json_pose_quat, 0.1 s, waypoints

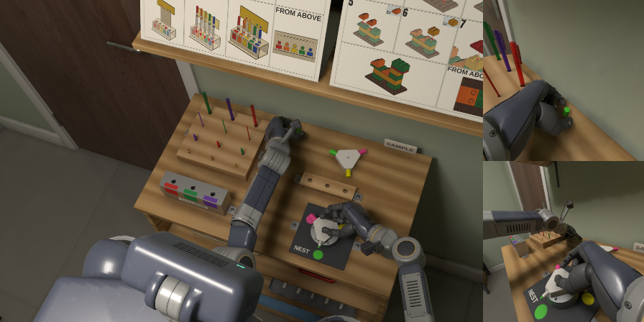R 455 -53 63, -19 76 -62, 83 46 31, 8, tips 17 31 123, 15 65 126, 7 43 74, -10 40 66, -22 39 60. L 726 128 20, 61 -36 -70, -50 -86 0, 16, tips 15 -25 124, 15 -68 125, 6 -44 74, -10 -40 66, -21 -39 59. Base. Camera -105 -265 1445, 41 30 -86, 38 -91 -14
{"right": {"position": [0.455, -0.053, 0.063], "rotation": [0.284, -0.399, -0.806, -0.332], "gripper": 0.008, "thumb": [0.017, 0.031, 0.123], "index": [0.015, 0.065, 0.126], "middle": [0.007, 0.043, 0.074], "ring": [-0.010, 0.040, 0.066], "little": [-0.022, 0.039, 0.060]}, "left": {"position": [0.726, 0.128, 0.020], "rotation": [0.100, 0.891, -0.241, 0.371], "gripper": 0.016, "thumb": [0.015, -0.025, 0.124], "index": [0.015, -0.068, 0.125], "middle": [0.006, -0.044, 0.074], "ring": [-0.010, -0.040, 0.066], "little": [-0.021, -0.039, 0.059]}, "base": [0.000, 0.000, 0.000]}

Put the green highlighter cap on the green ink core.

{"right": {"position": [0.455, -0.054, 0.051], "rotation": [0.275, -0.399, -0.812, -0.325], "gripper": 0.030, "thumb": [-0.009, 0.009, 0.121], "little": [-0.021, 0.040, 0.060]}, "left": {"position": [0.727, 0.128, 0.019], "rotation": [0.099, 0.891, -0.244, 0.370], "gripper": 0.017, "thumb": [0.014, -0.024, 0.124], "index": [0.015, -0.069, 0.125], "middle": [0.006, -0.043, 0.074], "little": [-0.022, -0.039, 0.059]}, "base": [0.000, 0.000, 0.001]}
